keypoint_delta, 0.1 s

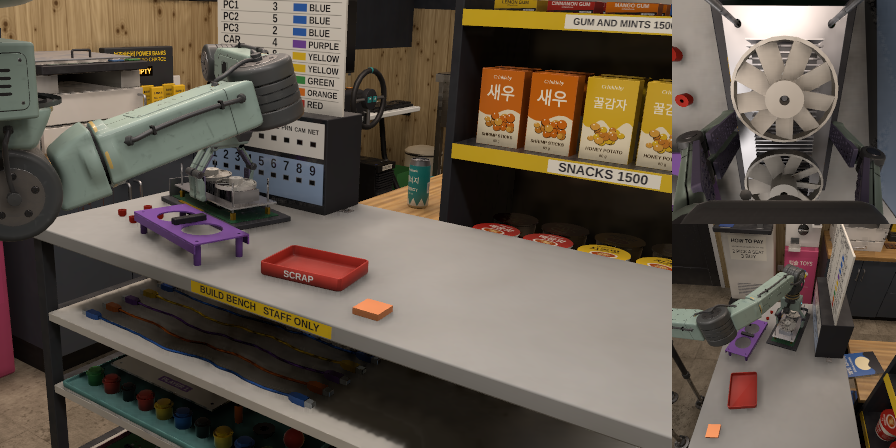R -206 357 1400, 0 100 1, 78 0 63, 100. Base. Camera 400, 1 29 96, 100 -4 0

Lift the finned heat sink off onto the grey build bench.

R500469500509500507491500493
